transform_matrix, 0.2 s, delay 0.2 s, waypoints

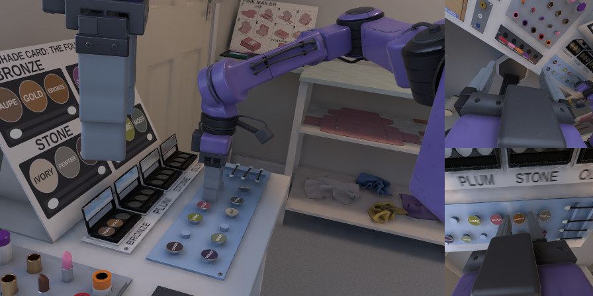R 364 -408 21, 0 0 -100, -27 -96 0, 36. L 514 0 294, 0 0 -100, 0 -100 0, 94. Base. Camera 480 336 409, -16 -92 -37, -99 13 10
right matrix: 0.963 -0.269 0.000 0.364 -0.269 -0.963 0.002 -0.408 0.000 -0.002 -1.000 0.021; gripper: 0.036
left matrix: 1.000 0.000 0.000 0.514 0.000 -1.000 0.000 0.000 0.000 0.000 -1.000 0.294; gripper: 0.094
base: 0.000 0.000 0.000

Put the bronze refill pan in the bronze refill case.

right matrix: 0.961 -0.276 -0.002 0.364 -0.276 -0.961 -0.003 -0.408 -0.001 0.004 -1.000 0.021; gripper: 0.022
left matrix: 1.000 0.000 0.000 0.513 0.000 -1.000 0.000 0.001 0.000 0.000 -1.000 0.294
